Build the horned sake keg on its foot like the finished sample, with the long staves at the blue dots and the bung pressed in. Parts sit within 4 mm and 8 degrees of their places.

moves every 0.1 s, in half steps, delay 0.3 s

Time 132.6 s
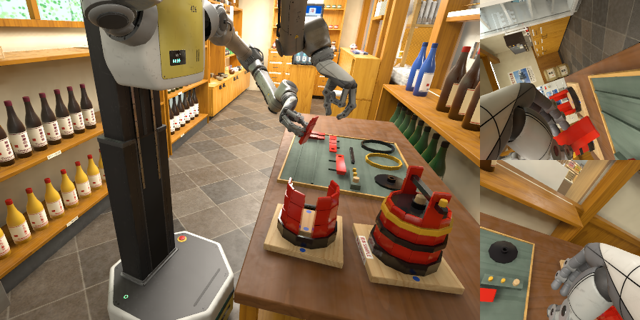C525 R573557450497600502573503432021t515532634i525569635m506569635r489543571e516457401 L562583482563534430574499567021t515469634i526433636m507432636r489453560e513539606

L521502416480494485500
L514502439485496490500
L506500469493498495500
hold
hold
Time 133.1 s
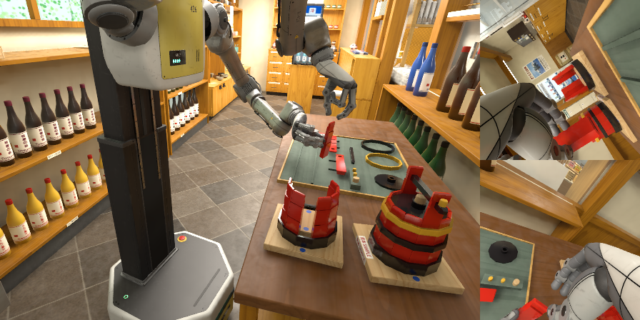C525 R573557450497600502574503432021t515532634i525569635m506569635r489543571e516457401 L570582455570505429571502570021t515469634i526433636m507432636r489453560e509569581

Lm500506497
hold
hold
L496498497
L496496497
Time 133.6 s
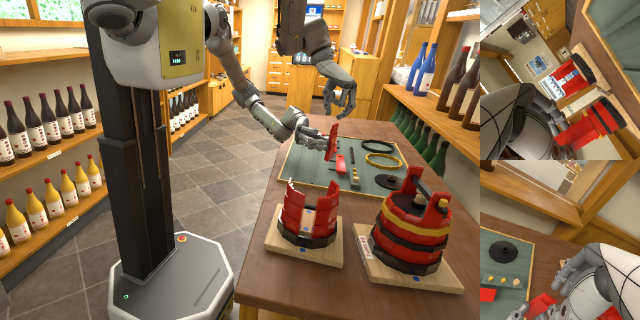C525 R573557450497600502574503432021t515532634i525569635m506569635r489543571e516457401 L572582451571501429571503571021t515469634i526433636m507432635r489453560e508573577

hold
hold
hold
R499510496502500498500
R501524494504500499500
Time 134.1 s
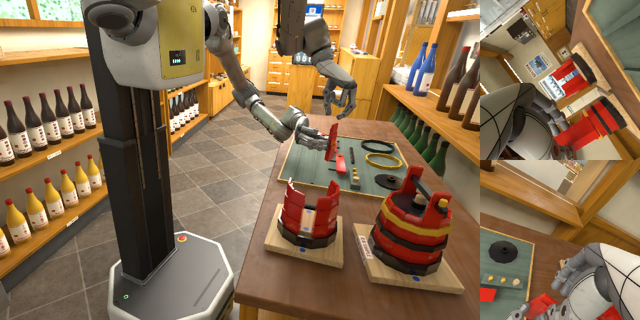C525 R573557450497600502574503432021t515532634i525569635m506569635r489543571e516457401 L571582451571501429571503571021t515470635i526433636m507432635r489453560e509573577

R501534492
R501538494502500500500t500501500i500499500m500498500
R498536498t501505500i500496500m500495500e509526505
R498530500
R498514500t501504500i500496500m500495500
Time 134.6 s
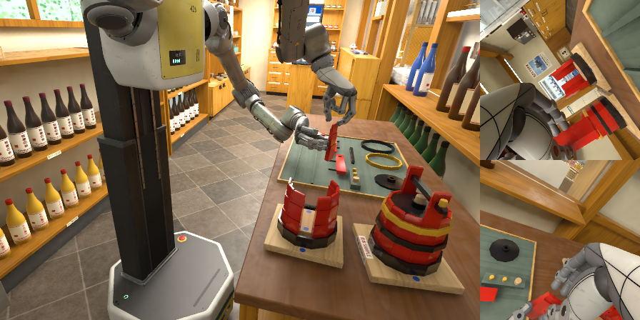C525 R574562449498600503574504432021t515532634i525569635m506569635r489543571e517461400 L571582451571501429571503571021t515470635i526433636m507432635r489453560e509573577

Rt501504500i500496500m500495500
Ri500496500m500495500
Rt501504500i500496500m500499500 Lm500504498
R496500499t500499500i500495500
Rt500504499i500499500m500497499 Lt502490498i499506499m500503499
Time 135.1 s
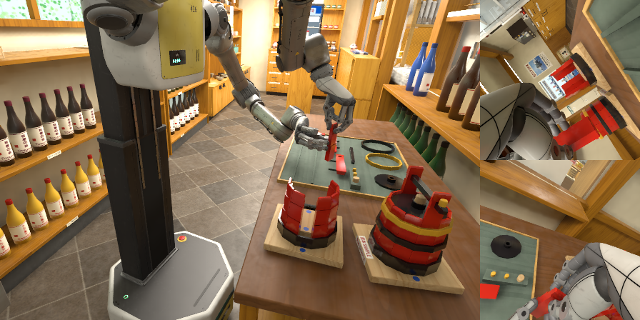C525 R574568449498600504574504432009t516538634i525563635m506562636r489543571e519465400 L571582451571501429571503571021t515470635i526433636m507432635r489453560e509573577

Rt501508497i499498498m500494497r500500498 Lt501497500i499502500m500501500
Rt501514496i499496498m500494497r500500497 Lt500501500i500500499m499500500
Rt501512496r500500497 Li500499500
Rt501511497r500500497 Lt500500499i500499500m500499500
Rt501511497i499495498r500500497 Lt500501500i500499500
